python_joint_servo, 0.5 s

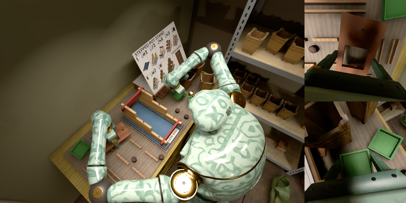R joints 134 42 -119 122 145 -125 42, 437 -274 874, -12 -46 -88, -96 26 0, 85. L joints 105 46 -77 98 135 -127 -7, 563 246 888, 0 0 -100, 97 -23 0, 99. Torso joints 166. Base. Camera 148 371 1739, 37 -44 -82, -79 -61 -3
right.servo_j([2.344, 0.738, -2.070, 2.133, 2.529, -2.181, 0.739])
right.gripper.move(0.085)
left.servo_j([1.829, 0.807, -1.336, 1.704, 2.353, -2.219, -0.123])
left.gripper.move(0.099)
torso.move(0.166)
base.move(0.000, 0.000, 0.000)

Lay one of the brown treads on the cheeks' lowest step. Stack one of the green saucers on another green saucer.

right.servo_j([2.519, 0.758, -2.145, 2.313, 2.762, -1.982, 1.166])
right.gripper.move(0.075)
left.servo_j([2.171, 0.742, -1.464, 1.700, 2.695, -2.331, 0.123])
left.gripper.move(0.089)
torso.move(0.165)
